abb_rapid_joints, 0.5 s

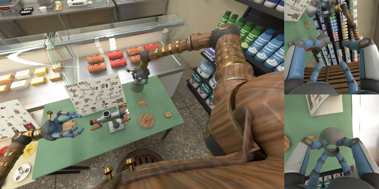R joints 44 93 -118 99 87 -49 109, 715 -210 173, 14 16 -98, 60 -80 -4, 46, tips 0 -33 178, 34 0 179, 0 33 178, -32 0 178. L joints 100 56 -113 101 -37 78 -71, 454 271 264, 0 -100 -1, 52 0 85, 101, tips 0 61 179, 60 0 179, 0 -60 179, -60 0 178. Torso joints 468. Base. Camera 104 -22 901, 53 -19 -83, -34 -94 0
T_ROB_R: MoveAbsJ [44.2,93.1,-118.4,99.1,86.6,-49.2,108.9], vmax, fine, tool0;
T_ROB_R: g_MoveTo 46.1;
T_ROB_R: Set_thumb [0.0,-32.9,178.3];
T_ROB_R: Set_index [34.4,0.0,178.8];
T_ROB_R: Set_middle [-0.4,32.8,178.3];
T_ROB_R: Set_ring [-31.6,0.0,178.2];
T_ROB_L: MoveAbsJ [100.4,55.8,-112.9,100.9,-36.7,78.0,-70.9], vmax, fine, tool0;
T_ROB_L: g_MoveTo 101.0;
T_ROB_L: Set_thumb [0.0,60.9,179.0];
T_ROB_L: Set_index [60.0,0.1,178.7];
T_ROB_L: Set_middle [-0.4,-59.7,179.0];
T_ROB_L: Set_ring [-59.8,0.3,178.4];
Set_torso [467.9];
Set_base [0.0,0.0,0.0];

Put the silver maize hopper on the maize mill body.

T_ROB_R: MoveAbsJ [59.9,89.7,-109.1,112.0,97.7,-40.5,93.8], vmax, fine, tool0;
T_ROB_R: g_MoveTo 31.1;
T_ROB_R: Set_thumb [0.0,-12.9,168.0];
T_ROB_R: Set_index [4.4,-0.2,163.1];
T_ROB_R: Set_middle [2.6,4.9,164.3];
T_ROB_R: Set_ring [-4.6,-0.8,164.1];
T_ROB_L: MoveAbsJ [99.7,58.9,-108.9,115.5,-35.3,68.1,-61.7], vmax, fine, tool0;
T_ROB_L: g_MoveTo 141.9;
T_ROB_L: Set_thumb [0.0,80.5,179.0];
T_ROB_L: Set_index [80.4,0.1,178.8];
T_ROB_L: Set_middle [-0.4,-81.1,179.0];
T_ROB_L: Set_ring [-81.2,0.3,178.5];
Set_torso [464.9];
Set_base [-0.1,-0.1,0.0];
